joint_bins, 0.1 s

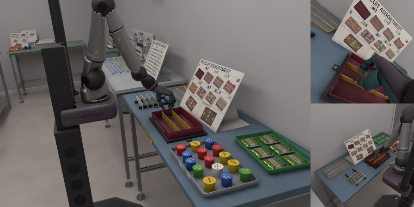R joints 48 20 35 143 3 -20 -18, 403 -48 933, 7 1 -100, 99 -7 7, 16, tips 15 31 124, 24 63 126, 7 63 125, -10 40 66, -21 39 59. Torso joints 710. Base. Camera -22 -1389 1460, 25 91 -34, 95 -29 -7

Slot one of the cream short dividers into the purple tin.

100 128 122 126 159 124 116 43 128 128 128 128 128 128 128 128 128 128 128 128 128 128 128 128 128 128 128
